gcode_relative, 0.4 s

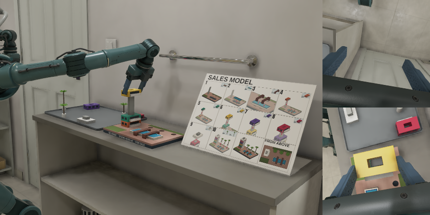R 519 -464 980, 2 50 -87, 100 -5 0, 75. L 324 262 985, 0 0 -100, 0 100 0, 110. Base. Camera -482 -1540 1216, 72 66 -21, 68 -74 2

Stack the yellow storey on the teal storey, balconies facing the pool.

T1 G91 G1 X-0.4 Y0.3 Z-5.8 A0.0 B0.0 C0.0 S65.6
